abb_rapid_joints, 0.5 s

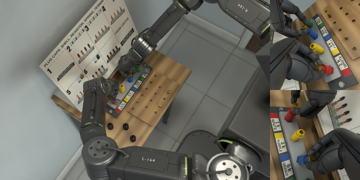R joints 95 17 -130 88 73 -32 50, 531 -30 84, -16 -12 -98, 79 58 -21, 9, tips 12 27 105, 20 48 106, 5 50 105, -9 35 51, -18 34 47. L joints 84 30 -113 80 106 -42 -38, 532 91 84, -4 20 -98, -17 96 20, 9, tips 13 -29 105, 20 -50 106, 5 -50 105, -8 -34 51, -18 -33 47. Torso joints 788. Base. Camera 187 399 1189, 24 -32 -92, -83 -56 -2
T_ROB_R: MoveAbsJ [95.3,16.6,-130.4,88.3,73.1,-31.9,49.5], vmax, fine, tool0;
T_ROB_R: g_MoveTo 9.3;
T_ROB_R: Set_thumb [11.8,26.9,104.7];
T_ROB_R: Set_index [19.9,48.1,105.5];
T_ROB_R: Set_middle [5.3,49.5,105.0];
T_ROB_R: Set_ring [-8.5,34.9,51.4];
T_ROB_R: Set_little [-18.0,33.9,46.6];
T_ROB_L: MoveAbsJ [84.0,29.6,-112.8,80.3,106.0,-42.4,-38.4], vmax, fine, tool0;
T_ROB_L: g_MoveTo 8.7;
T_ROB_L: Set_thumb [12.9,-28.6,104.9];
T_ROB_L: Set_index [20.3,-49.5,105.8];
T_ROB_L: Set_middle [4.7,-50.3,105.3];
T_ROB_L: Set_ring [-8.3,-34.5,51.4];
T_ROB_L: Set_little [-18.4,-33.2,46.7];
Set_torso [788.0];
Set_base [0.0,0.0,0.0];

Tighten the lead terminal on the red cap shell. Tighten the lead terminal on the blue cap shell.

T_ROB_R: MoveAbsJ [84.4,14.6,-114.6,87.3,57.6,-69.8,108.1], vmax, fine, tool0;
T_ROB_R: g_MoveTo 0.0;
T_ROB_R: Set_thumb [14.8,32.9,102.8];
T_ROB_R: Set_index [19.2,45.3,104.7];
T_ROB_R: Set_middle [5.2,47.1,104.1];
T_ROB_R: Set_ring [-8.6,35.0,51.2];
T_ROB_R: Set_little [-17.2,33.7,46.9];
T_ROB_L: MoveAbsJ [78.6,18.9,-105.1,59.7,117.4,-72.8,-104.3], vmax, fine, tool0;
T_ROB_L: g_MoveTo 0.0;
T_ROB_L: Set_thumb [12.7,-33.8,103.6];
T_ROB_L: Set_index [19.4,-45.9,104.7];
T_ROB_L: Set_middle [4.8,-48.5,104.7];
T_ROB_L: Set_ring [-8.4,-34.6,51.2];
T_ROB_L: Set_little [-18.2,-33.2,46.7];
Set_torso [791.0];
Set_base [0.1,0.0,0.0];
